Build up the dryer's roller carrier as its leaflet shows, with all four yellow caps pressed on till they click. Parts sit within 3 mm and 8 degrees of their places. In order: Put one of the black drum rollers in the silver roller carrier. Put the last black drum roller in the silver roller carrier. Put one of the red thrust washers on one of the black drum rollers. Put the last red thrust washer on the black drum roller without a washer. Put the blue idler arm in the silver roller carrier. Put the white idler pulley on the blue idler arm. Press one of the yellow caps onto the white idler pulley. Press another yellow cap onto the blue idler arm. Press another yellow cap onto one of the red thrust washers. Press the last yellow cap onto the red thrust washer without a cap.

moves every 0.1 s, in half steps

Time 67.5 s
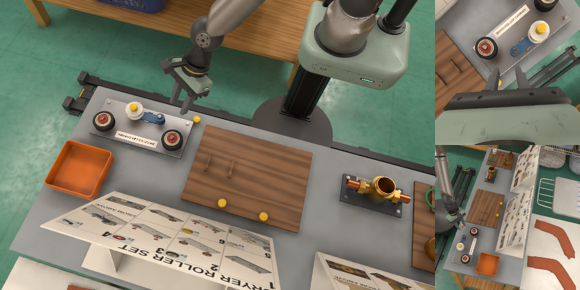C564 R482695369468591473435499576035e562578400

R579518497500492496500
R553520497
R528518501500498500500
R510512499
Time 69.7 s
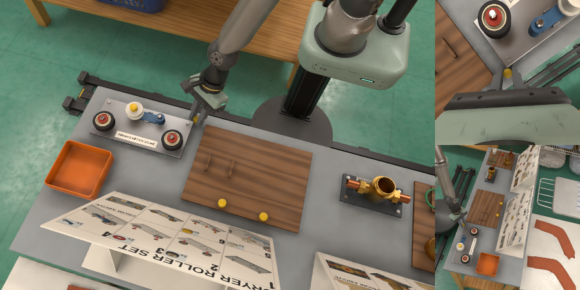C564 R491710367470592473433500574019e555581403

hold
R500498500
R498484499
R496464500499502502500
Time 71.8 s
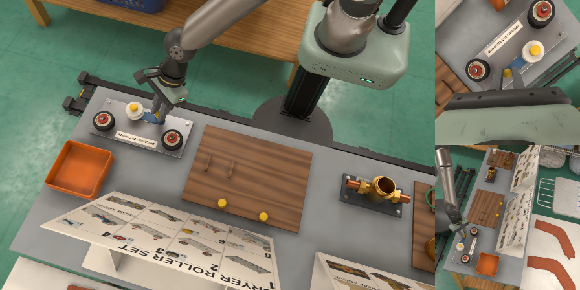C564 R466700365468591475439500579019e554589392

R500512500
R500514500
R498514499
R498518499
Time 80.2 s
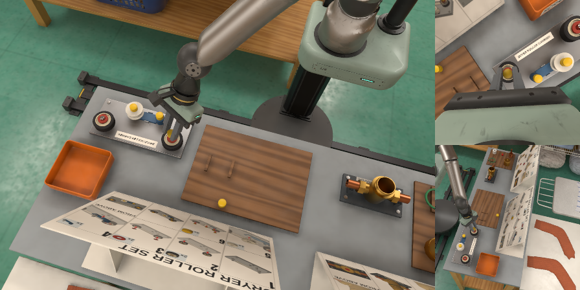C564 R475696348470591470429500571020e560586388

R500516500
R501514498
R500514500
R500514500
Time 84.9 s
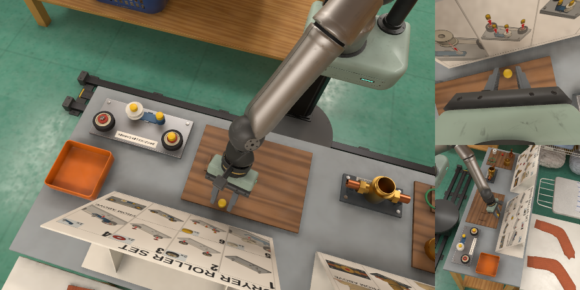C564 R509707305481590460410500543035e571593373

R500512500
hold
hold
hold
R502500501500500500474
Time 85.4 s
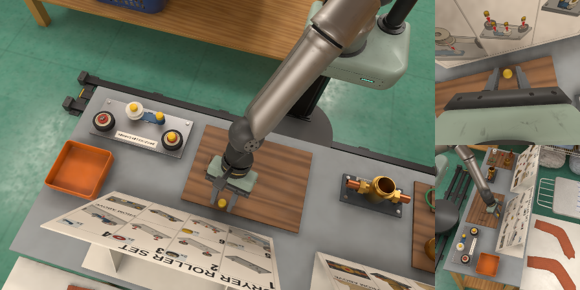C564 R509708305481590460410500543035e570594373

hold
R500500500
hold
R500490500
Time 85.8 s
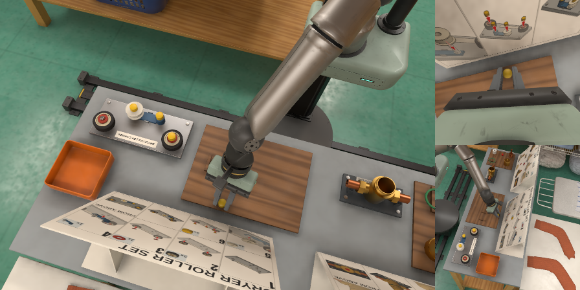C564 R509708305481590460410500543019e570594373

R500474500
R491452506500504500500
R476432516500508500500
R458434531500510500500
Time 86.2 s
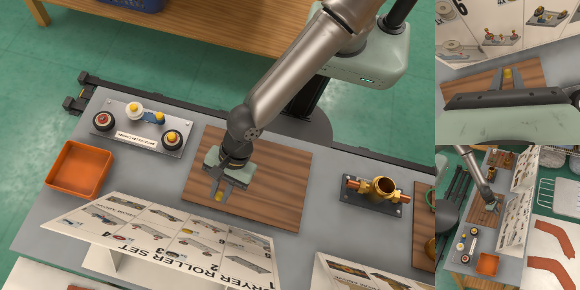C564 R506696307479589460411500546019e574590375

R434452546500512500500
R417472555500514500500
R411488561500516500500
R411498561500518500500
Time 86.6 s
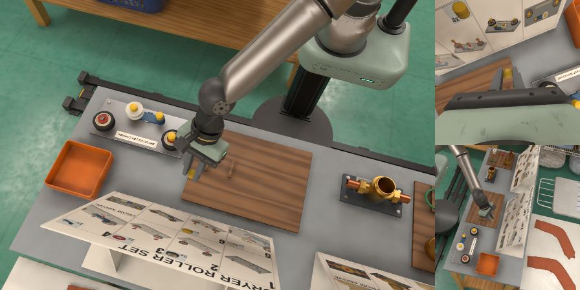C564 R488691320475590463417500556019e569588379

R410500562500520500500
R410500562500520500500
R410500562499518502500e453518516
R410500562499518502500e453520516
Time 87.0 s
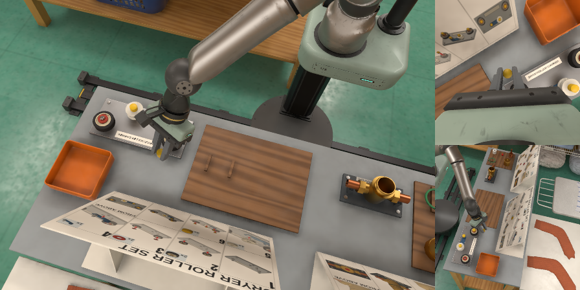C564 R468691334470589467426500568019e560592382

R412500563500520500500e454526510
R413500562502518501500
R410500562502518501500
R410500562500516500500
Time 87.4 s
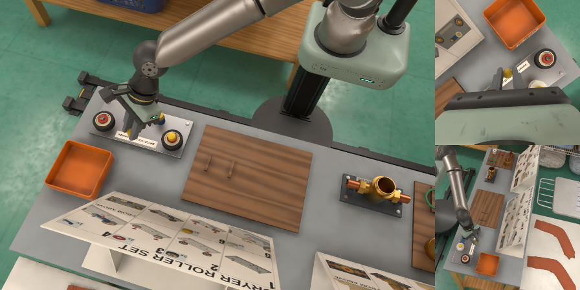C564 R448691347466590472437500577019e549599383

R413502562500516500500
R418506558499514502500
R424508552499510502500
R442512542500506500500
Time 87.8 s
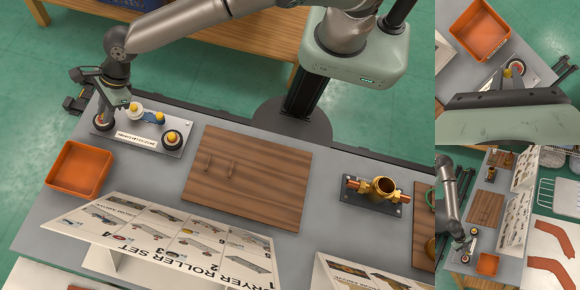C564 R432692358463590475443500582019e537608388

R465514526500504500500
R484512511
R493506503499502502500
hold
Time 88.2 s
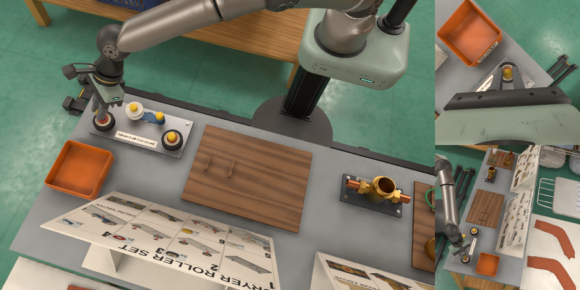C564 R427694362463590476445500584019e533612389

hold
hold
R500508500
R500514500501500498500
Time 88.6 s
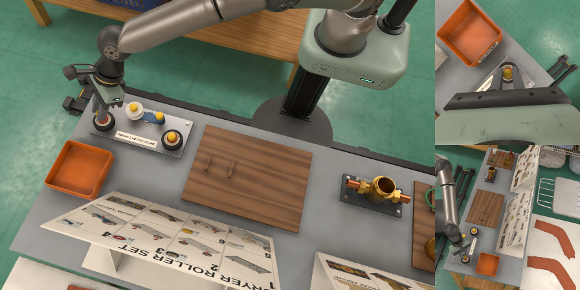C564 R427695362463589476445500584019e533612389

R500516500
R500514500
R500514500
R500514500
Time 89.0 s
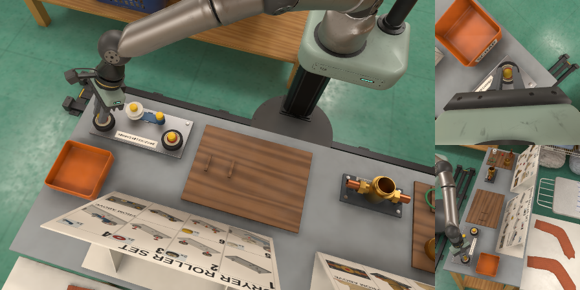C564 R427699362463590476445500584019e532614389

R500514500
R498512499
R498514499
R498516499
hold
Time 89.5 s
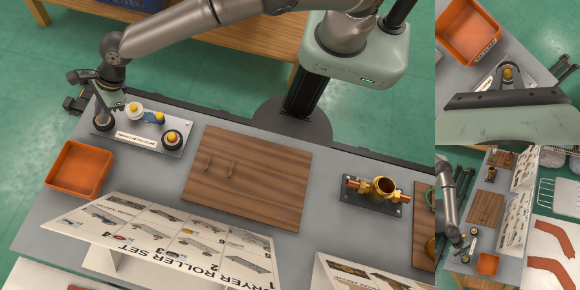C564 R427699362463590475445500584019e532615389

hold
R498508499
R500502500
R500498500
R500496500
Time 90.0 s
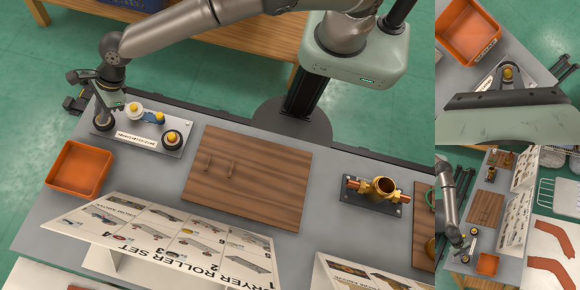C564 R427699362463590476446501584019e532614389

R500496500502498501500
hold
hold
R500496500500500500515
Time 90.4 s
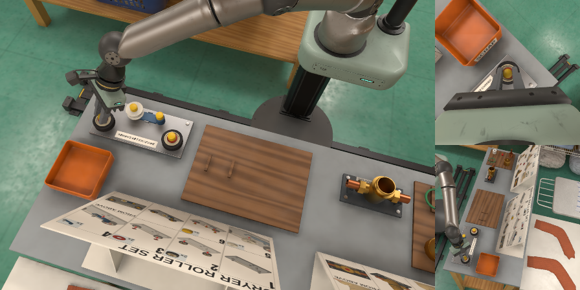C564 R427699362463590476445500583020e532614389

R500496500500500500511
hold
hold
R502498501
R502484501
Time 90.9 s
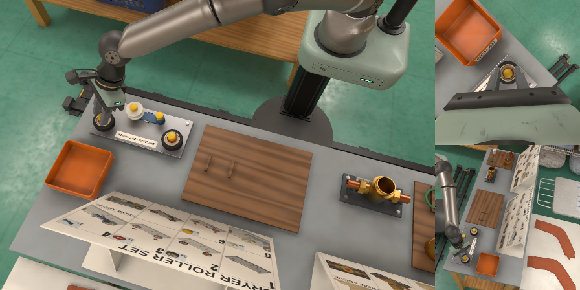C564 R427699362463590476445500583030e532614389

R500466500500500500540
R502444501500500500540
R503422502500500500529
R510408504
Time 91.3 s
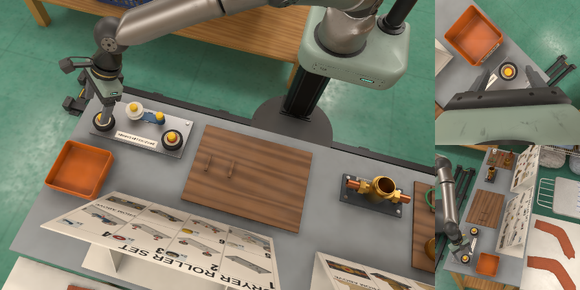C564 R427687362463590476445500583079e535609390

R519406507
R541420518
R560440525
R569468528
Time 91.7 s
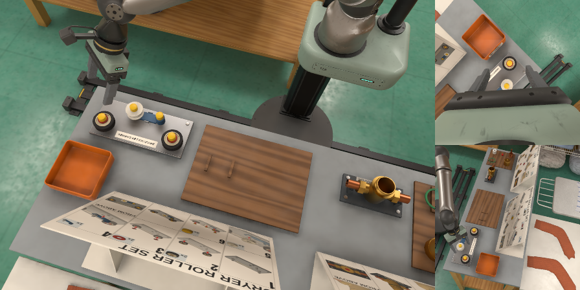C564 R436669366463590476445500583079e545595392

R568490527
R552500522
R531502514
R515502507
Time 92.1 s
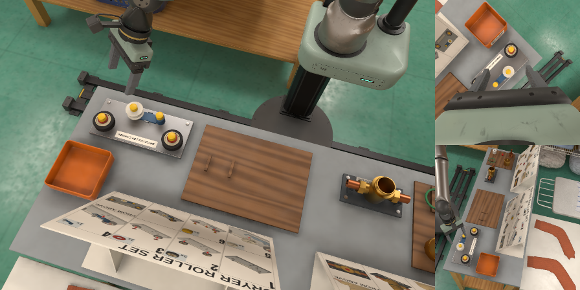C564 R447667370463590475445500583079e554586395

hold
hold
hold
hold
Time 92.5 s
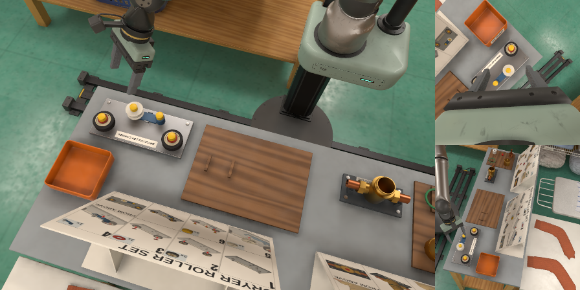C564 R448668371463590476445500583079e555586395

hold
hold
hold
hold
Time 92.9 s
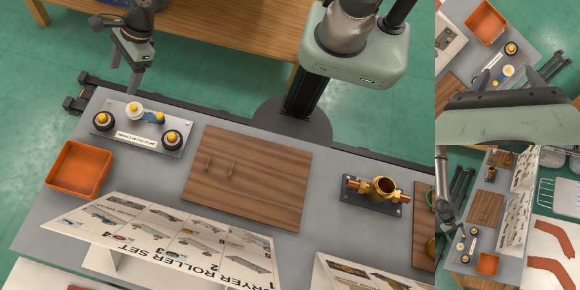C564 R448668371463590476445500583079e555586395

done
